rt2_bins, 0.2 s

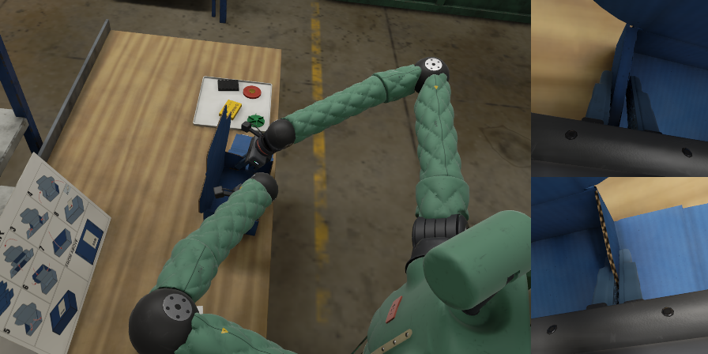R 683 -433 887, 56 8 -82, 13 -99 0, 2. L 656 -202 904, 51 3 -86, 13 -99 4, 17. Base. Camera 396 520 2019, 13 -63 -76, -95 -31 10

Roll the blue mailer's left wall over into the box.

0 128 128 128 128 128 128 254 127 129 119 128 128 128 236 128 128 128
